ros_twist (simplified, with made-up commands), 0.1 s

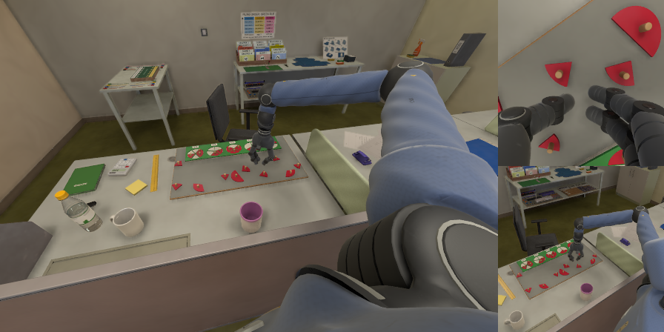R 716 -520 77, 6 2 -100, 84 53 7, 16, tips 0 -20 177, 15 19 178, -15 18 178. Base. Head -34 42. Camera 125 -55 716, 62 -41 -67, -55 -83 0

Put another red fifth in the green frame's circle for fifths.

twist: {linear: {x: -0.114, y: 0.002, z: -0.021}, angular: {x: 0.00, y: 0.00, z: 0.00}}
gripper: {position: 0.016}
thumb: {thumb_x: 0.000, thumb_y: 0.000, thumb_z: 0.000}
index: {index_x: 0.000, index_y: 0.000, index_z: 0.000}
middle: {middle_x: 0.000, middle_y: 0.000, middle_z: 0.000}
cmd_vel: {linear: {x: 0.000, y: 0.000}, angular: {z: 0.00}}
head: {pan: 0.00, tilt: 0.00}
